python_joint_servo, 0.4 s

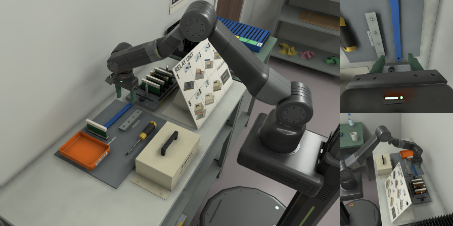R joints -14 64 56 0 61 -75, 711 94 80, 0 0 -100, 100 -1 0, 65. Torso joints 527. Base. Camera 74 901 934, 34 -66 -68, -87 -50 5
arm.servo_j([-0.242, 1.109, 0.971, 0.002, 1.063, -1.315])
arm.gripper.move(0.065)
torso.move(0.527)
base.move(0.000, 0.000, 0.000)

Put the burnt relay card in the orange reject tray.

arm.servo_j([-0.121, 1.008, 1.035, 0.003, 1.100, -1.436])
arm.gripper.move(0.080)
